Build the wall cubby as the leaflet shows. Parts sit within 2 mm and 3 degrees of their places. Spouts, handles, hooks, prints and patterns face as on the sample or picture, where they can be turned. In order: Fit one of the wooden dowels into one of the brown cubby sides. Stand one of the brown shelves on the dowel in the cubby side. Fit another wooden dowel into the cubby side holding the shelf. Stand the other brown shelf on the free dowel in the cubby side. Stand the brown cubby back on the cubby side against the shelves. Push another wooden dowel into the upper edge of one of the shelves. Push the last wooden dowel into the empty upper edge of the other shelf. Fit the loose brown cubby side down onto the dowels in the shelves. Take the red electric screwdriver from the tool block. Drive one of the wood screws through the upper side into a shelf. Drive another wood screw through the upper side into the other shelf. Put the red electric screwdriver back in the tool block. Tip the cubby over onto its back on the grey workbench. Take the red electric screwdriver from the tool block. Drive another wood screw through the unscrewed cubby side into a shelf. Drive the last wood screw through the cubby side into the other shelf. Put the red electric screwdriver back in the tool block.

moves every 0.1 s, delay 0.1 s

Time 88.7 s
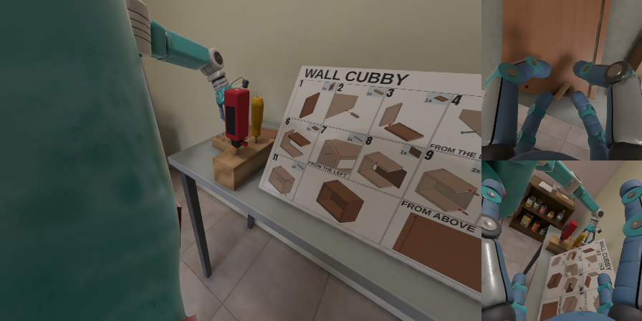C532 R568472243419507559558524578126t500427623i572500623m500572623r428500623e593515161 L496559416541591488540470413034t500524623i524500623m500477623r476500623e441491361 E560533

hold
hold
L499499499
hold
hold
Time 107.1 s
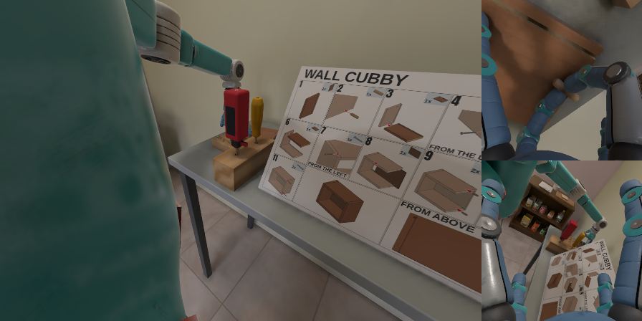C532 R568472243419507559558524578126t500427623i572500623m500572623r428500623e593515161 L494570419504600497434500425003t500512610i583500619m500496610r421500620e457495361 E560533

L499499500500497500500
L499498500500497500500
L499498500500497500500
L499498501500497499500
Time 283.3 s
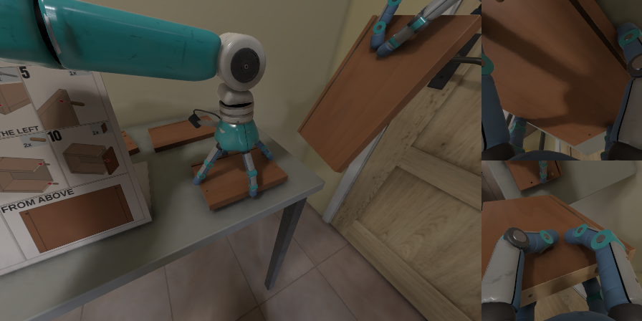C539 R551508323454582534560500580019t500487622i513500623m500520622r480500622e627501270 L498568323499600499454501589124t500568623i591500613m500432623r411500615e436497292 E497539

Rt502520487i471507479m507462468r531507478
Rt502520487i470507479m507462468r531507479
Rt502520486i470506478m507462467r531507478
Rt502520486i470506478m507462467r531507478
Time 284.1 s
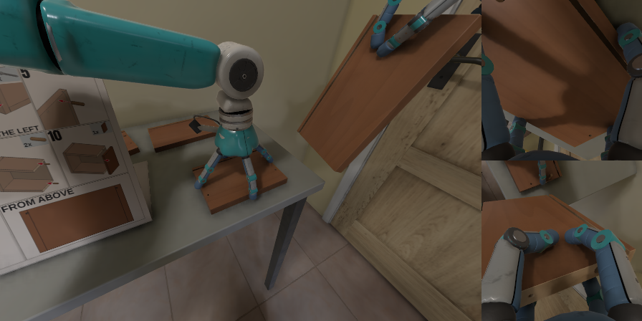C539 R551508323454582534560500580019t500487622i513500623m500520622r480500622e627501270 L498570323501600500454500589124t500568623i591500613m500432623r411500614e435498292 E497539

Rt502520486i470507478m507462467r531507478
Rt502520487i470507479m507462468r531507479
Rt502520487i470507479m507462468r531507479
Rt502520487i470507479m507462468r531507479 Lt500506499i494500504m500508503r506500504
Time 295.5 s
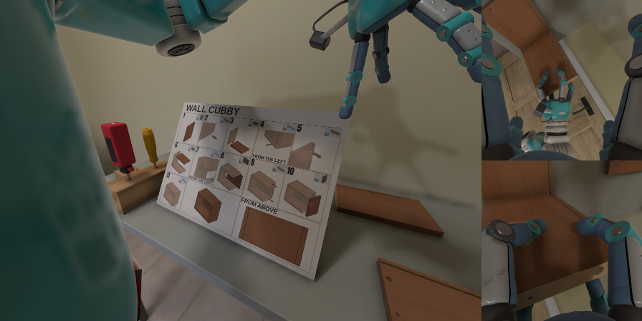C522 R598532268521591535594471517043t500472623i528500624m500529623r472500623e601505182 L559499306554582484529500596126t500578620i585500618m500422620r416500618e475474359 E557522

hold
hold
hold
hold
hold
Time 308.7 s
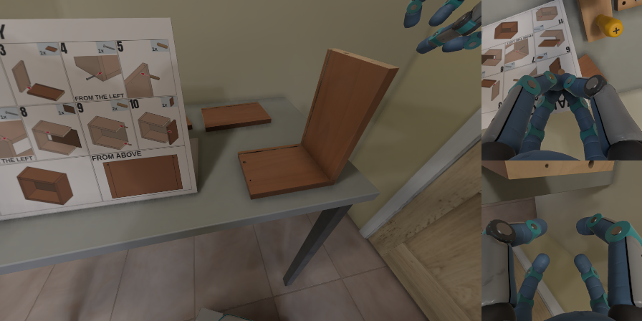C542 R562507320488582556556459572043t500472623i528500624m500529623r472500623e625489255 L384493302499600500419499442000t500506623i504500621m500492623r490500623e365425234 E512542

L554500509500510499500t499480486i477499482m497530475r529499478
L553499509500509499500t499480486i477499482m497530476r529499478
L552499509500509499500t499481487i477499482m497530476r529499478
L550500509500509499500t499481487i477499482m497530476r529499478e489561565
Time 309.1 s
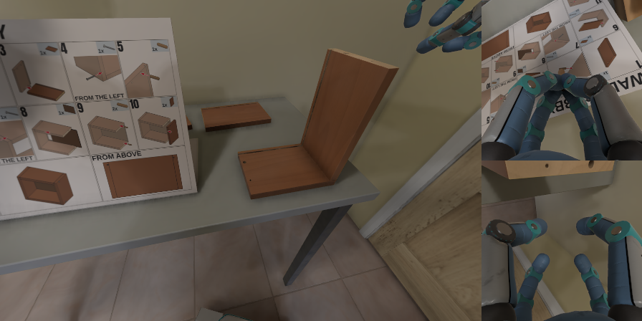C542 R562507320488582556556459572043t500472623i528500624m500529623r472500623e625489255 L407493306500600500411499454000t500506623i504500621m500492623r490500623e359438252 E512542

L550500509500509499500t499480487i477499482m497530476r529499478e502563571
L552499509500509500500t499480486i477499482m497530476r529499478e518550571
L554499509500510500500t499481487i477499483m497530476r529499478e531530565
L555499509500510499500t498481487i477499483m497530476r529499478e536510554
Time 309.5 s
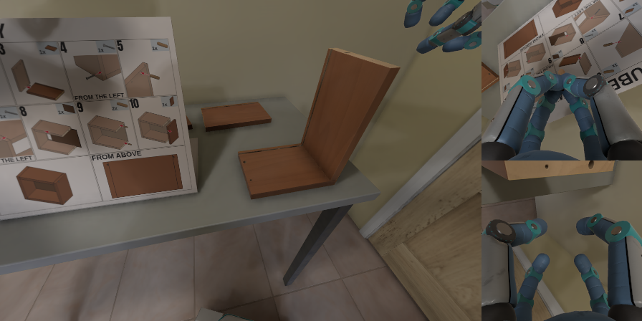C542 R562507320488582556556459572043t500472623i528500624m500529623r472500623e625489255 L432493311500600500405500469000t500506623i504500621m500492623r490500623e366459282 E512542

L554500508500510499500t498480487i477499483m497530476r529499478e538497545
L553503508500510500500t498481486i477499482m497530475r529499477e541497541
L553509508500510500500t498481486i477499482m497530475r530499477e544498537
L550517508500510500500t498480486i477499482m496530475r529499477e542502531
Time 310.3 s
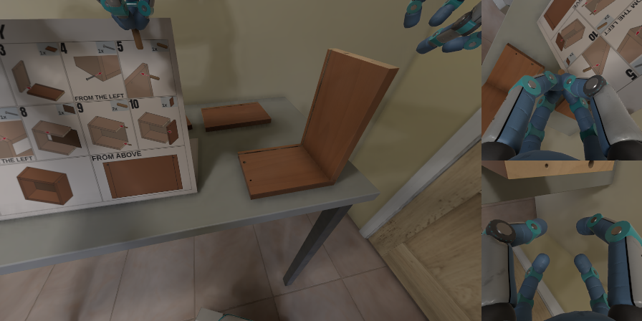C542 R562507320488582556556459572043t500472623i528500624m500529623r472500623e625489255 L473512318500600500400500496000t500506623i504500621m500492623r490500623e400466310 E512542

L531543504500505500500t498478484i476499480m496532473r532499474
L529544504500505499500t498476481i472499476m497535468r534499470
L529544505501506499500t498474479i470499472m497537464r537499466
L529543505501506500500t498474479i470499472m497537463r537499465
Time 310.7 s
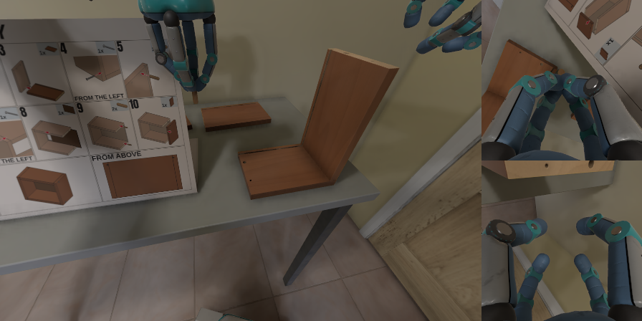C542 R562507320488582556556459572043t500472623i528500624m500529623r472500623e625489255 L484529320500600500400500503000t500505623i504500621m500493623r491500623e412478314 E512542

L530544504500506500500t498474479i470499472m497537464r537499465
L529543504500505500500t500474479i469500470m500533469r532500470
L528542504501505500500t500474478
L524535504501505500500m500533468
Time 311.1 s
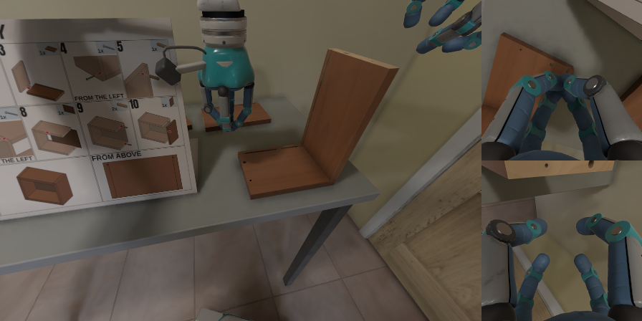C542 R562507320488582556556459572043t500472623i528500624m500529623r472500623e625489255 L497548322499600500401499511000t500505623i504500621m500495622r494500621e426488314 E512542

L518527502
L511515501500502499500
hold
Lt500477481i472500475m500530473r528500475
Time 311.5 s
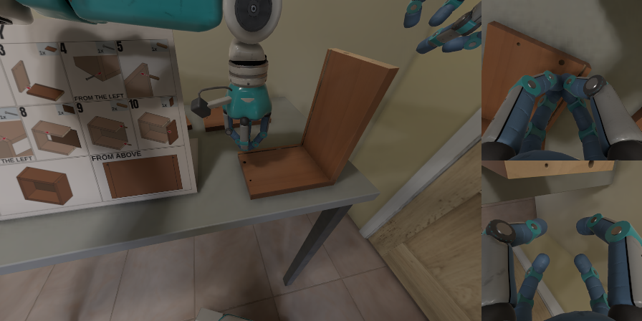C542 R562507320488582556556459572043t500472623i528500624m500529623r472500623e625489255 L503556323500600499401500515000t500505623i504500621m500495622r494500621e432493312 E512542

Lt500483487i480500484m500523482r521500484
Lt500489493i488500492m500514491r512500492
Lt500496497i498500498m500504497r502500498
Lt500498498i500500499m500502498r500500499 E504503
Lm500502498 E524518
Li499500499 E554542
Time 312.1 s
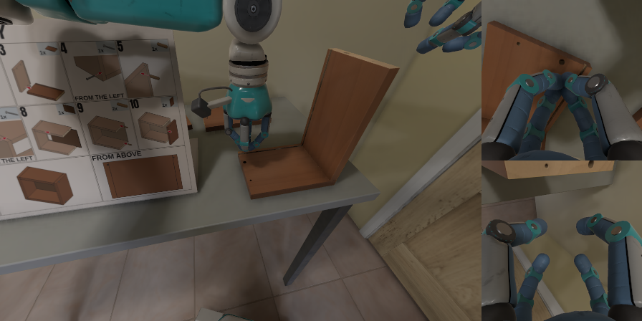C542 R563507319488582556557459572043t500472623i528500624m500529623r472500623e626489254 L503556323500600500401500516002t500508623i506500621m500492623r492500622e433493313 E513543

E584565
E600577
E595573
Lr503500499 E569553
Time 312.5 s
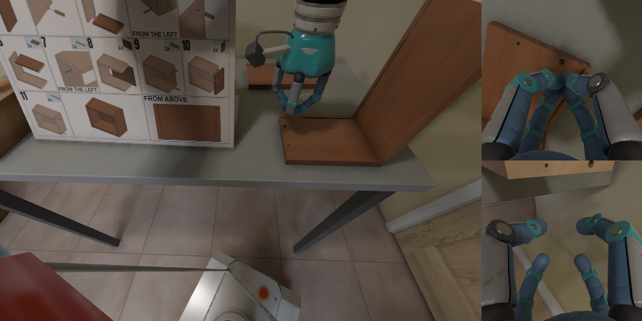C560 R592502292511582556580459544043t500472623i528500624m500529623r472500623e624484207 L538551318500600500415500552003t500508623i507500621m500492622r492500621e469487336 E535560

hold
hold
hold
Lt500497498
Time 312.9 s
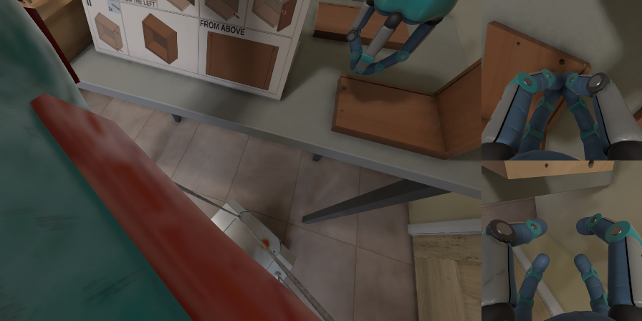C566 R598501281518582554585459534043t500472623i528500624m500529623r472500623e620483192 L549550314500600500422500563003t500508623i507500621m500492622r492500622e482486341 E543566

hold
Lm500504498
hold
E493500
E474501
E445502
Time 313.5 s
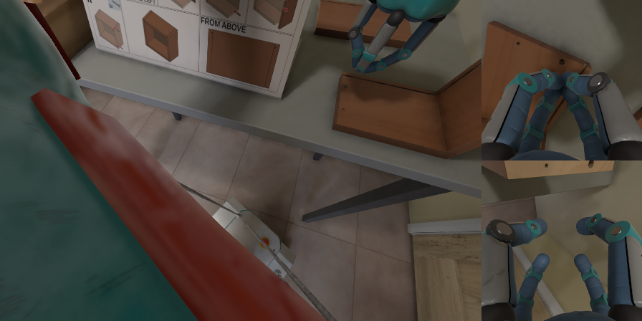C566 R597501284516582555584459536043t500472623i528500624m500529623r472500623e621483196 L547550315500600500420500561003t500508623i506500621m500492622r492500622e479486340 E541566

E413503
E385504
E362505
E347505
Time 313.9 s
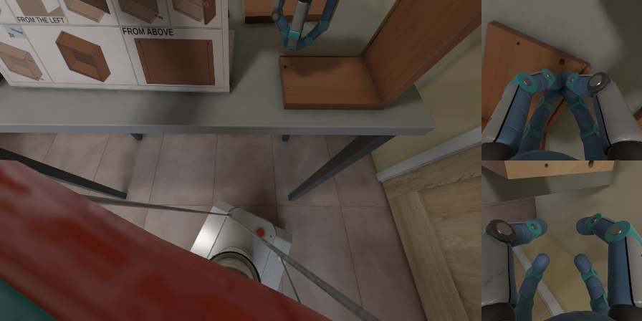C567 R567501321491582556560459569043t500472623i528500624m500529623r472500623e627482252 L508549328500600500402500521003t500508623i506500621m500492622r492500622e437486322 E516567

E340505
E341505
E352505
E371504
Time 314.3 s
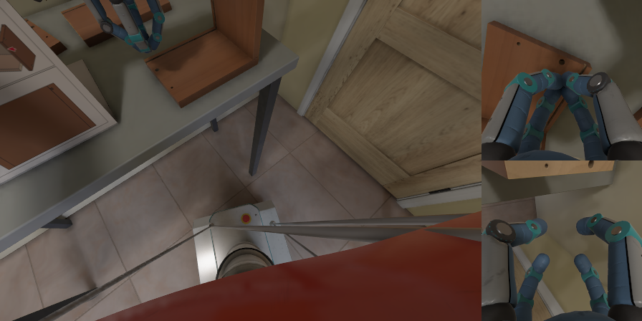C568 R491500345455582535497459591043t500472623i528500624m500529623r472500623e581482336 L443549309500600500415500448003t500508623i506500621m500492622r492500622e396485256 E472568

E397503
E429502
hold
hold
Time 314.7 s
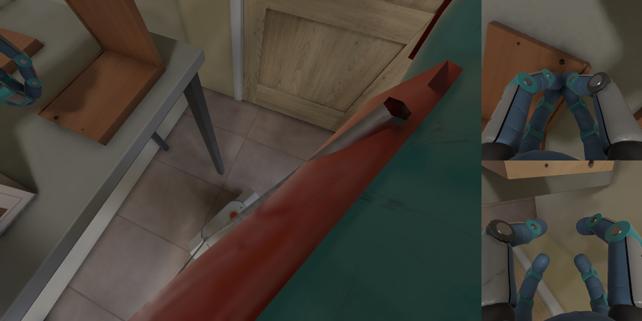C568 R459500337447582520469459586043t500472623i528500624m500529623r472500623e548482356 L424549289500600500434500425003t500508623i506500621m500492622r492500622e395485224 E455569

hold
hold
hold
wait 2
L500485500t500499500i502500501m500501500r500500501
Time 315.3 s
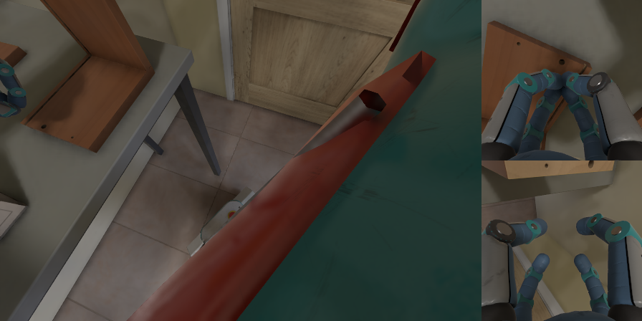C568 R458500337446582519469459586043t500472623i528500624m500529623r472500623e547482356 L423549288500600500435500424003t500508623i507500621m500492622r492500622e395485223 E454569

L500469500t500520505i522500506m500481505r481500505
L501456500t500543505i549500506m500453505r454500505
L501449499t500557499i558500501m500444500r444500500
L501445499m500456496r456500497
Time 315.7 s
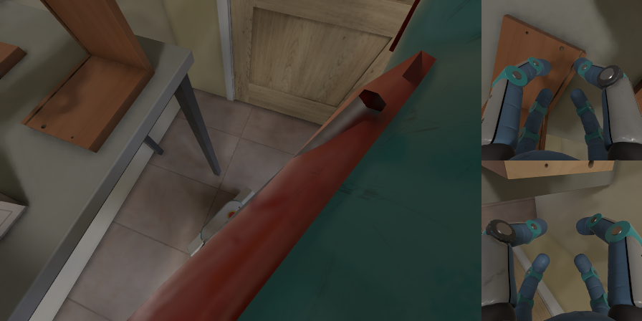C568 R458500337446582519469459586043t500472623i528500624m500529623r472500623e547482356 L423529289500600500435500424092t500554627i552500628m500449628r449500627e393477223 E454569

L501444499t500524495r475500495
L501444500
L501445499t500502499i503500498
L500445496500499500500
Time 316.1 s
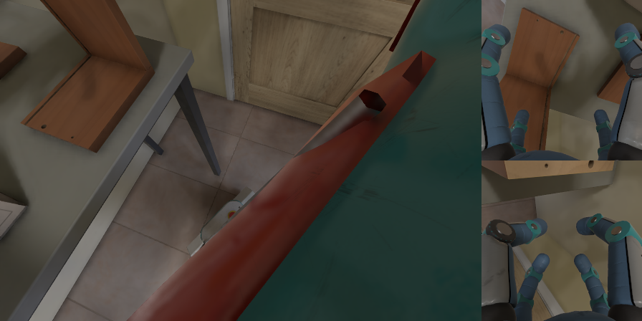C568 R458500337446582519469459586043t500472623i528500624m500529623r472500623e547482356 L423508289500600500435500424122t500569624i567500624m500433623r434500623e392465224 E454569

Re500500500 L500447491500498499500t500499500e497462495
L499455478499497497500t500499500i499500500e492458483
L498466464498495496500m500501500e487467470
L497481453497493494500t500499500e483486461
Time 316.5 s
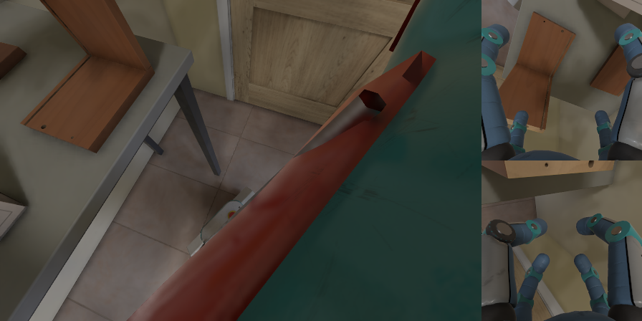C568 R458500337446582519468460586043t500472623i528500624m500529623r472500623e546482356 L422488277504600498440501420121t500567623i567500623m500433623r433500623e388449217 E454569

L496492447497493493500e482498455
L495498446497492493500
L496499446497492494500
L496499446497492494500
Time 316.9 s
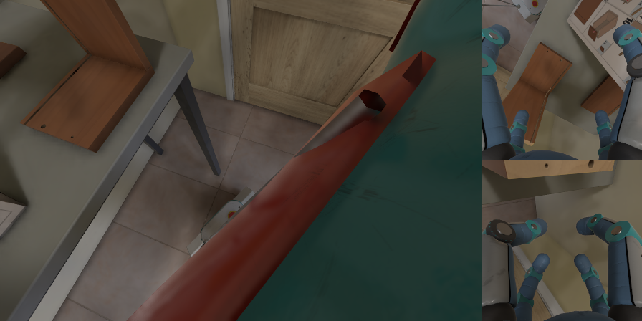C568 R458500337446582519468459586043t500472623i528500624m500529623r472500623e547482356 L421488254514599495450503413120t500567623i567500623m500434623r433500623e381449196 E454569

L496499445497492493500
L496499445497493493500
L496499446496493494500
L496499446496492494500
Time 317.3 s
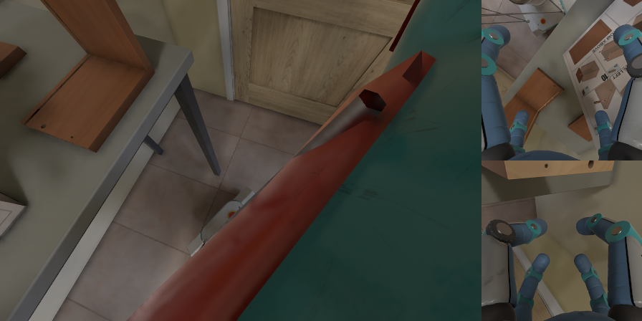C568 R458500337446582519468459586043t500472623i528500624m500529623r472500623e547482356 L419488233523597493459503409120t500567623i567500623m500434623r433500623e381449170 E454569

L496499446497492493500
L495499445497493493500
L495499445497493494500
L496498446497492494500
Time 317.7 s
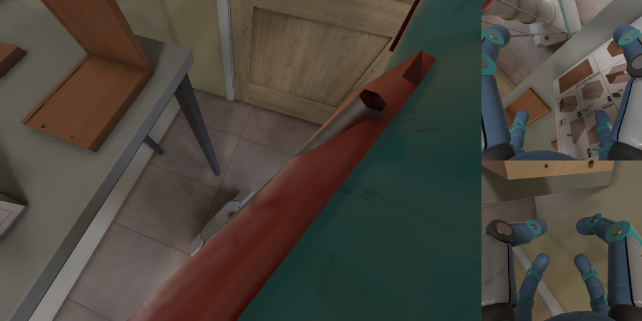C568 R458500337446582519468459586043t500472623i528500624m500529623r472500623e547482357 L417488206535593493472503404120t500567623i567500623m500434623r433500623e393442141 E454569

L496498449497493494500
L497498468498496497500
L499499489
hold
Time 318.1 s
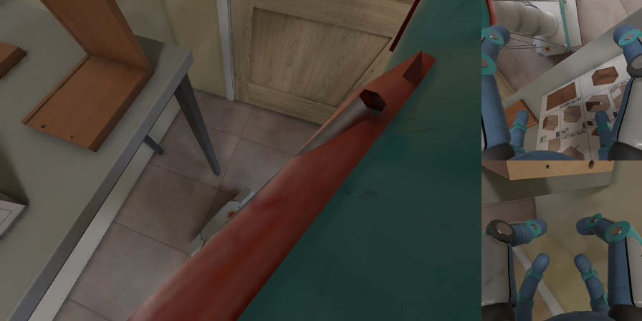C568 R458500337446582519469459586043t500472623i528500624m500529623r472500623e546482357 L416487196539592493478502403120t500567623i567500623m500434623r433500623e407433128 E454569

hold
L498499476498496497500
L496499453497493495500
L497498444497492494500
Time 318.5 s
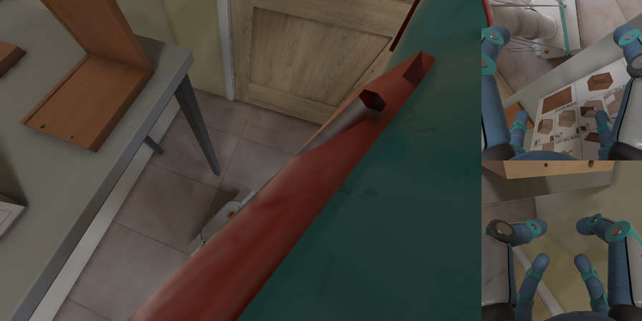C568 R458500337446582519469459586043t500472623i528500624m500529623r472500623e547482356 L415488186543590493483501401120t500567623i567500623m500434623r433500623e418427123 E454569

L497499444497493494500
L495499446497493494500
L495500446497493494500
L496502445497492494500
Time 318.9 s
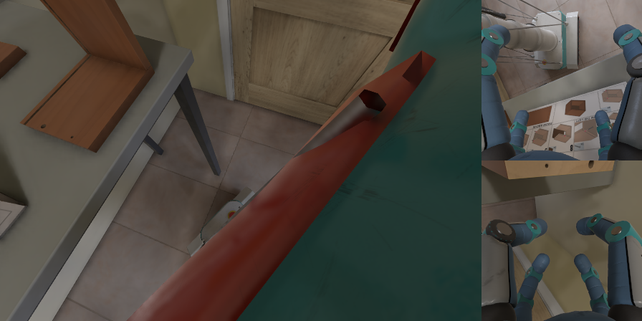C568 R458500337446582519468459586043t500472623i528500624m500529623r472500623e546482356 L413488162552585496494498400120t500567623i567500623m500434623r433500623e437419119 E454569

L497504445496492494500e516496498
L496508446496493494500e508499498
L495514448497493494500
L496520450497493494500
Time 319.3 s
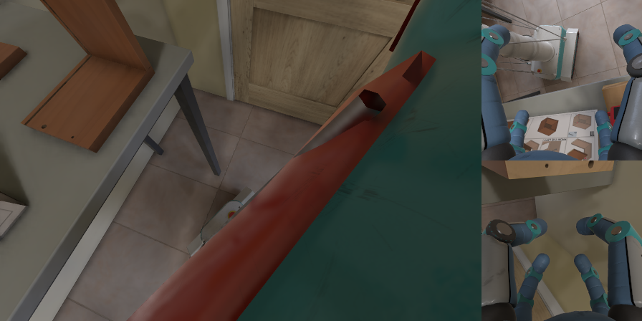C568 R458500337446582519469459586043t500472623i528500624m500529623r472500623e546482356 L412493137562579500508494401120t500567623i567500623m500434623r433500623e441418118 E454569

L496525452497494494500
L496530456497495495500
L497534459497495496500
L497537461497495496500
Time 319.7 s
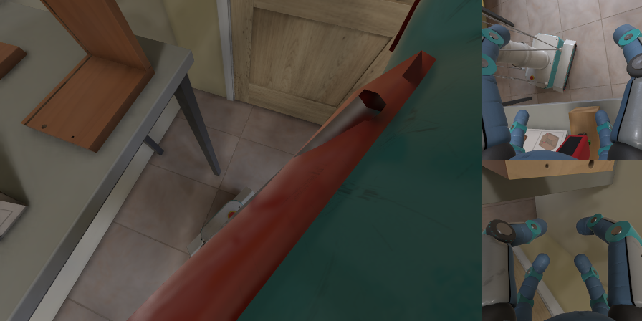C568 R458500337446582519469459586043t500472623i528500624m500529623r472500623e547482356 L410505120567574502515490402120t500567623i567500623m500434623r433500623e433422118 E454569

L497538463497495496500
L497539464498495496500
L497539464498495496500
L497539464498496496500
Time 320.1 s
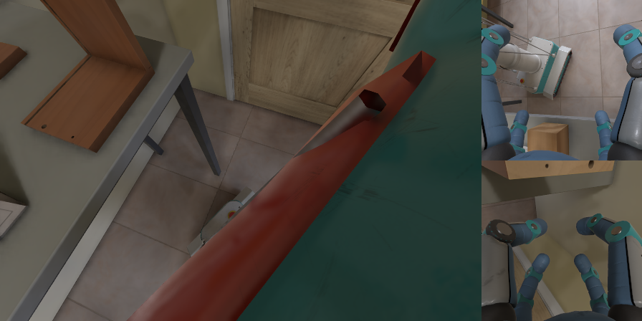C568 R458500337446582519469459586043t500472623i528500624m500529623r472500623e546482356 L409524102572569506523485404120t500567623i567500623m500434623r433500623e418433120 E454569

L496539464497496497500
L496538464497496497500e462551515
L497536466498495496500e472563511
L499531472499496497500e487560503
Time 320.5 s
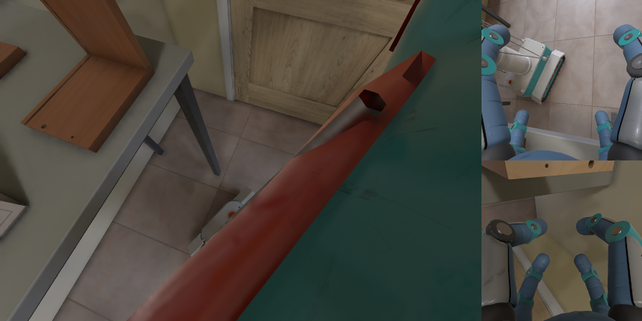C568 R458500337446582519468459586043t500472623i528500624m500529623r472500623e547482356 L408538089575565509528481406120t500567623i567500623m500434623r433500623e402455126 E454569

Re500499500 L499522480499498499500e501545496
L500510489e504523494
L501502496499499500500e502508498
R500499500 Le500501500
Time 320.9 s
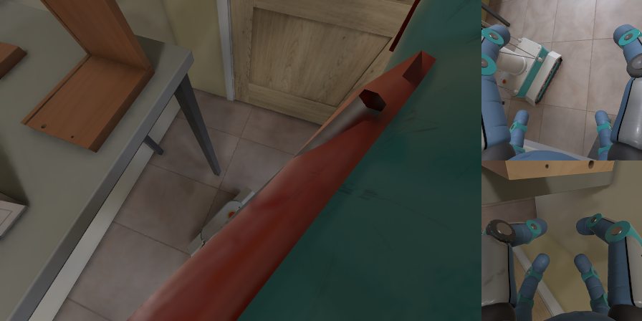C568 R458500337446582519469459586043t500472623i528500624m500529623r472500623e546482357 L407545083576564510530480407120t500567623i567500623m500434623r433500623e402468125 E454569

hold
R502500500499500500500t500496500i504500500m500503500r496500500
R509504503495501499500t500488500i512500500m500512500r488500500
R518509507491503497500t500480500i520500500m500520500r480500500
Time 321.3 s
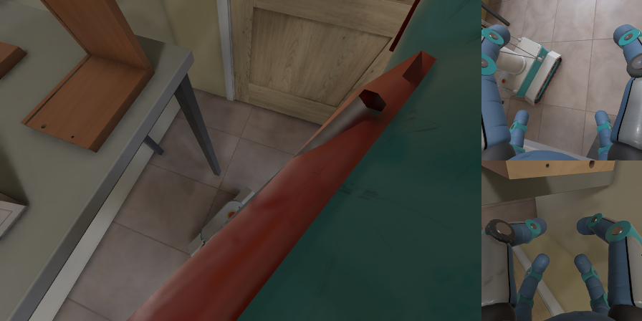C568 R459501337447583517469462587050t500468623i532500624m500531623r469500624e548482357 L407545083576564510530479407120t500567623i567500623m500434623r433500623e402468125 E454569

R526514510487505494500t500475500i526500500m500526500r474500500
R531518512485506493500t500473500i528500500m500528500r472500500
R533519513484506493500t500477500i527500499m500526499r473500499
R533519513483507493500m500518499
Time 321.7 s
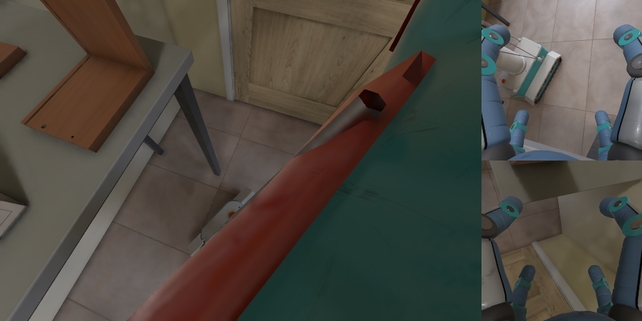C568 R474510343457590500475488596118t500434624i566500624m500566624r434500624e561484356 L407545083576564510530479407120t500567623i567500623m500434623r433500623e402468125 E454569

R533519513483507493500t500492500
R533520513483506493500t500495499
R534520513483506493500t500497499
R534520513483506493500t500499499
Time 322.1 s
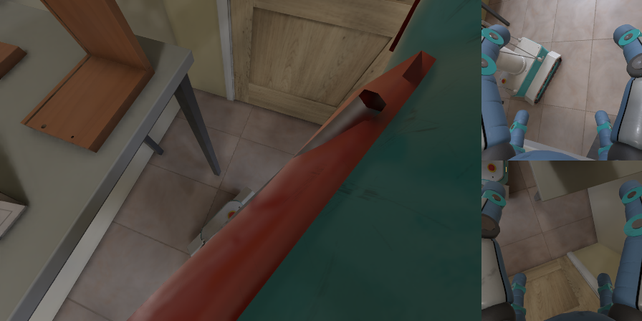C568 R486518347465592483483512598126t500428623i572500623m500572623r428500623e575486353 L407545083576564510530479407120t500567623i567500623m500434623r433500623e402468125 E454569

R533519512484506493500
R533519512484507493500
R534520513483507493500
R534520513483506493500
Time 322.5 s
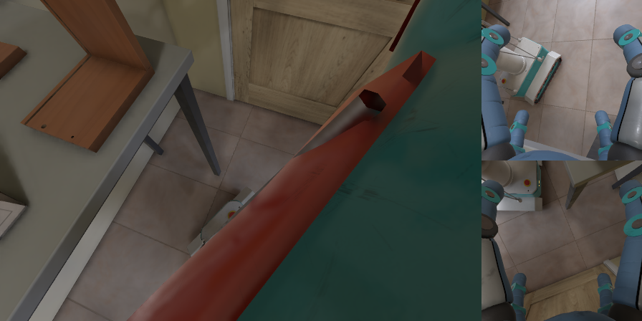C568 R503527353472587460497541591126t500428623i572500623m500572623r428500623e585487350 L407545083576564510530479407120t500567623i567500623m500434623r433500623e402468125 E454569

R533520512484506493500
R533520512484506492500
R533520512484506492500
R531520511484506493500
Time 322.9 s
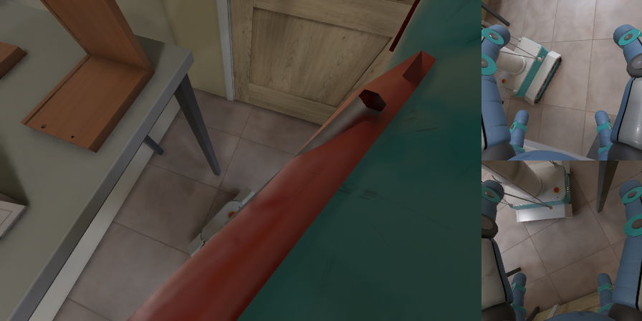C568 R515535357476579444509559580126t500428623i572500623m500572623r428500623e588489347 L407545083576564510530479407120t500567623i567500623m500434623r433500623e402468125 E454569

R526516509487504495500
R519511506491503496500
R510505503
hold
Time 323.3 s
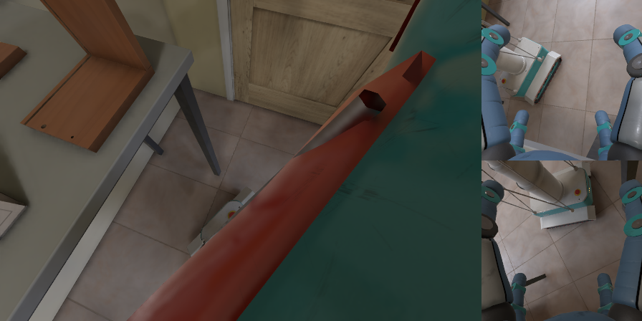C568 R524540360477572434516569570126t500428623i572500623m500572623r428500623e588491347 L407545083576564510530479407120t500567623i567500623m500434623r433500623e402468125 E454569

R500499500500500500500
hold
hold
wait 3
R499499500
